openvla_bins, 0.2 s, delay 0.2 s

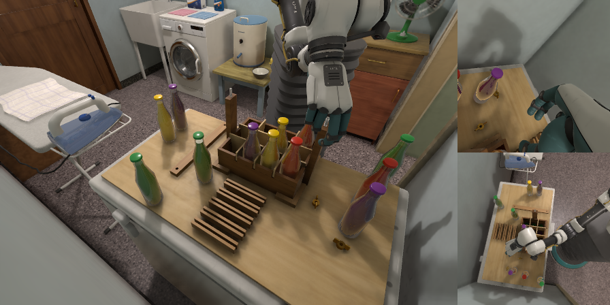R 200 -46 476, 0 68 73, 5 73 -68, 39, tips 15 20 124, 24 74 125, 7 74 125, -10 40 66, -22 39 60. Base. Camera 1425, -3 -71 -70

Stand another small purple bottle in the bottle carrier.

153 146 117 126 109 104 104 128 128 128 128 128 128 128 128 128 128 128 128 128 128 128 128 128 128
